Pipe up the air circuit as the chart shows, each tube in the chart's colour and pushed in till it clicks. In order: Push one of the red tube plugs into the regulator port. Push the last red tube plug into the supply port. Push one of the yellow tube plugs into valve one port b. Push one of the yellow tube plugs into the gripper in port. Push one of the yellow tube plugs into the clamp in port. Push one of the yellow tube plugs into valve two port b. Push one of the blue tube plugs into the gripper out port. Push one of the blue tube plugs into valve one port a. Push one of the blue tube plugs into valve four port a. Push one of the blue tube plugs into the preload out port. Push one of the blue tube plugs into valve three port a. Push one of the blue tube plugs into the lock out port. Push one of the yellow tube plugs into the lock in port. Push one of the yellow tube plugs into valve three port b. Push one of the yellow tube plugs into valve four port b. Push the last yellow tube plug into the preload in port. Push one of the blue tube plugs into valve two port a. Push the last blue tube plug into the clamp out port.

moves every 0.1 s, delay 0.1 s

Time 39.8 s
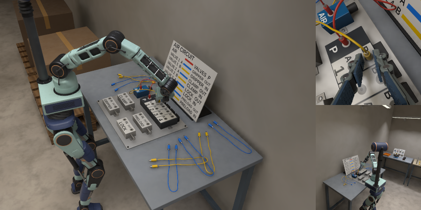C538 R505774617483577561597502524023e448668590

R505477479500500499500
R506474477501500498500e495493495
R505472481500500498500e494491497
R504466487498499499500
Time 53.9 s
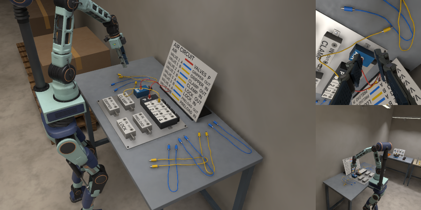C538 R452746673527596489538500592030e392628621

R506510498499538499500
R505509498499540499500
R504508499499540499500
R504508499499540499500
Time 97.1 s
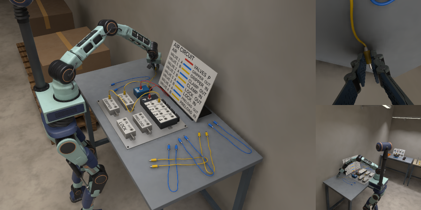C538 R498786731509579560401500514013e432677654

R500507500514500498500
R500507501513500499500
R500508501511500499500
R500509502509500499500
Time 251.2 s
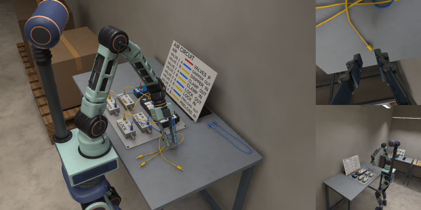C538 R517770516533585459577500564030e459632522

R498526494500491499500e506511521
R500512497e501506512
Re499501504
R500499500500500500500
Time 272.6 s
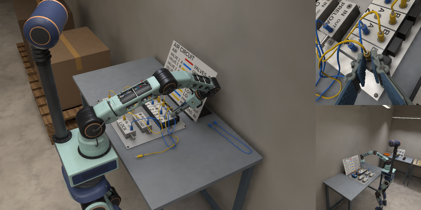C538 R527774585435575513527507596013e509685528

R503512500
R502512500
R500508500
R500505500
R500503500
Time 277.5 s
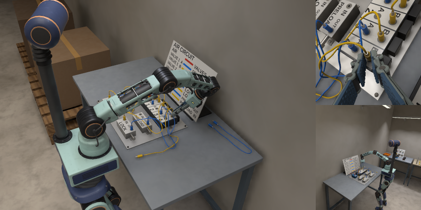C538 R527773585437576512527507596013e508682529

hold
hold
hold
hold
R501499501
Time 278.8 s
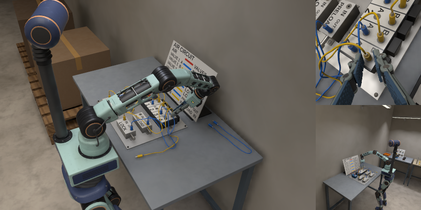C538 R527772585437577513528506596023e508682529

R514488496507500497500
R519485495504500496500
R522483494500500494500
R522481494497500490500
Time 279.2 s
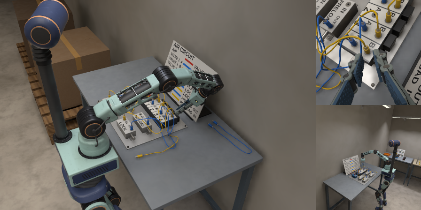C538 R536765583443581516528500596023e508679525

R519477494496500486500
R516470495495500483500
R513464496495500482500
R509461498495500482500
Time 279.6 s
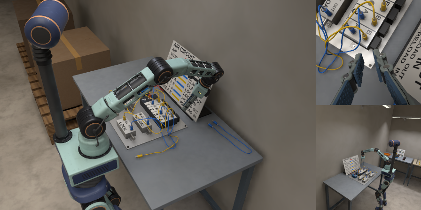C538 R542752581465593511528499596023e500664525

R505464498495500483500
R503477499496500489500
hold
hold
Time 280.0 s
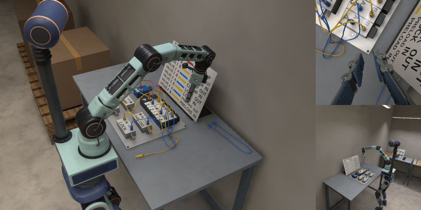C538 R543743581478597507528500596023e491653525

hold
hold
hold
R500501500
R499501500
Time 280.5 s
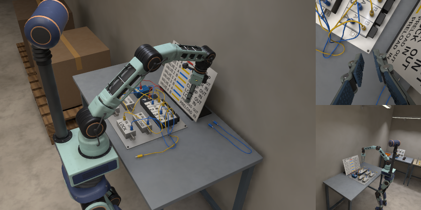C538 R544744581477597506528500596023e491654525

hold
hold
hold
R489496487500506498500
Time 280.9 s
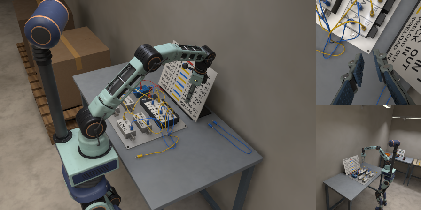C538 R543744580478597507529500596023e491654525

R478493473499514496503
R472492465497523493500
R473497467494531492500
R475501469492535492500
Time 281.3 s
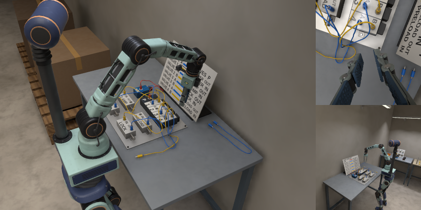C538 R533742568489599508557500582026e475637516

R477502471491536492500
R479503472490536493500
R479505473489537495504
R480506474488537497500
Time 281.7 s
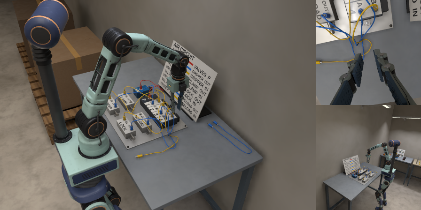C538 R523743556501600497592500540028e460630514

R481507476488536498500
R481508476487537499500
R480509475487538501500e499504514
R480511477488536503500
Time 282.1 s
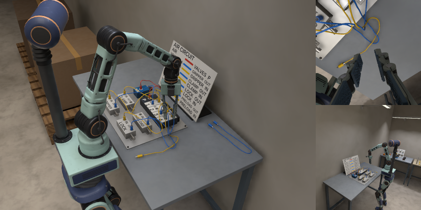C538 R514747544495597478598500479030e457630517

R480513477488537504500
R480515476488537505500
R480517477490537507500
R481520478491536508500
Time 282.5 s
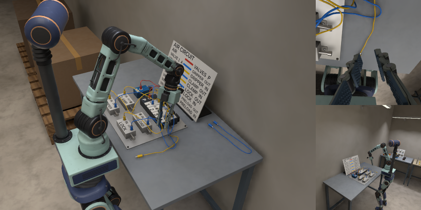C538 R506753535476593472577500436030e462633522

R481525478492536509500
R483531482494533509500
R486535486496528508500
R492536491498518505500
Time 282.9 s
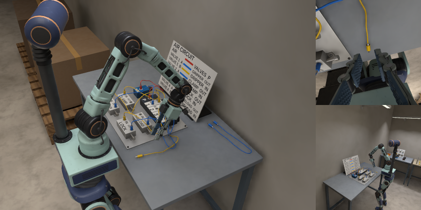C538 R499768526450585482534500406030e475641526

R496531496
R498518499
R500506500
hold
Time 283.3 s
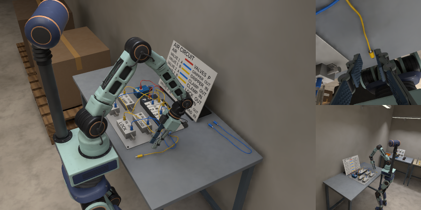C538 R498775526449585483531500405030e480646528

hold
hold
hold
R490504496498500505500
R480508492496499511500
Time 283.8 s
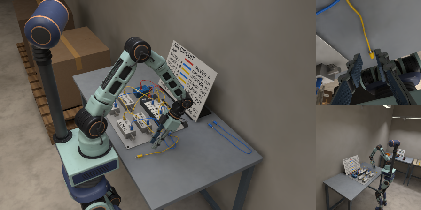C538 R496775525447583483532500405030e481647529

R477512491495499515500
R479514492495499516500
R480518493495499514500
R483519494496499510500
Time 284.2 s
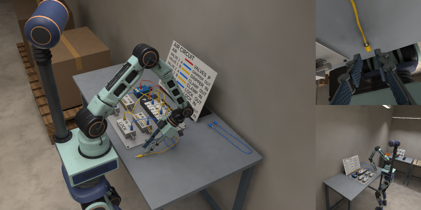C538 R487782522431568476533500406030e490659534

R488517496498500506500
R493515497e506513507
R497511498
R499508500
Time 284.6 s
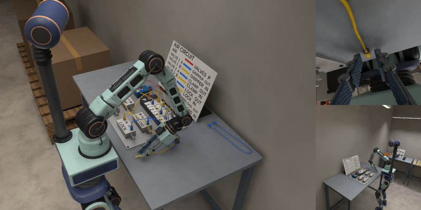C538 R483788520427564474533500406030e494665537

R500505500
hold
hold
R500502500500500499490
R500502500500500499490
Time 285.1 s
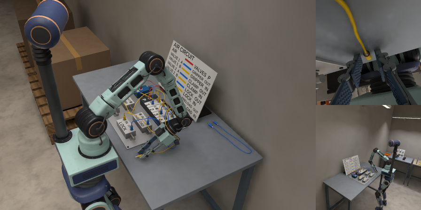C538 R483789520427564474533500406027e494666537

R500502500500500499490
R501502499500500499478
hold
hold
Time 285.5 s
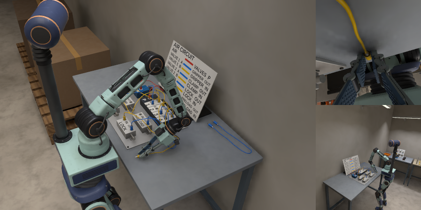C538 R483789520427564475533500406013e494666537

hold
hold
R502493501501500499500
R503478502501500497500
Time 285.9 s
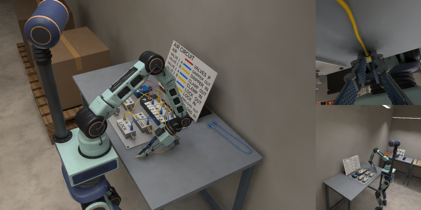C538 R483788520428564475533500406013e494665536

R505464503502501494500
R506457506503501492500
R508455511503503490500
R508459517503506488500
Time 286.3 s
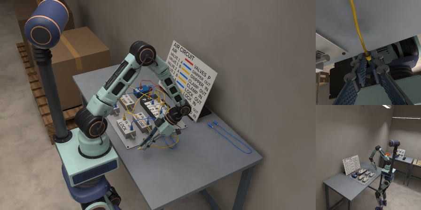C538 R486771523436574479531500405013e481647529

R509463521504508486500
R509466524504510484500
R508469528504511482500
R506473530503510481500
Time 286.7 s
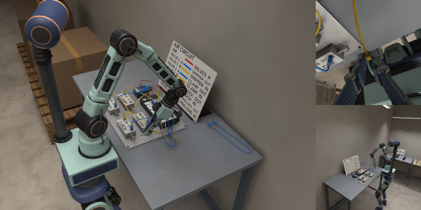C538 R490756534454589492517500401013e463632519

R504475532502510480500
R502478533502511479500
R500481535501511478500
R497485536500511477500
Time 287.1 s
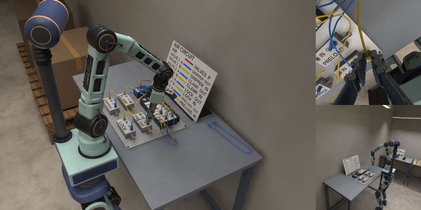C538 R491746548483599499501499400013e445625508

R494489537499511477500
R492493537499510477500
R489498539498509477500
R486503539497509477500
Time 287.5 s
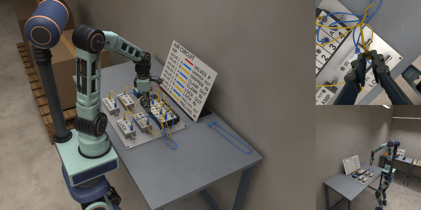C538 R487743566522598496485499401013e437623505

R484509540497508477500
R482515539496507477500
R482520536496506480500
R481526534497505483500
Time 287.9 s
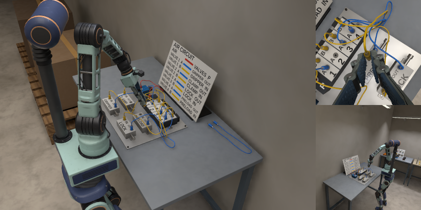C538 R480749581547587487476499403013e434629526

R483531530498503487500e478528555
R485534524499502491500
R489533516499501494500
R495529509500500496500
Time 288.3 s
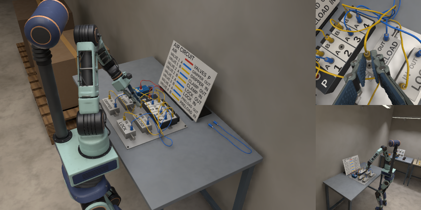C538 R473763592560578482472500404013e425641547

R498520504
R499509501500500500500
hold
hold
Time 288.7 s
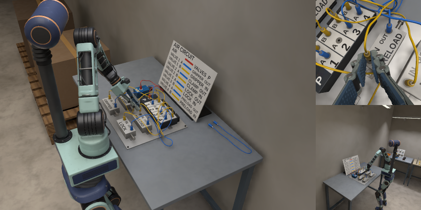C538 R473768593561577482472500404013e424645551

hold
hold
R501504500
R501508501
R501508501
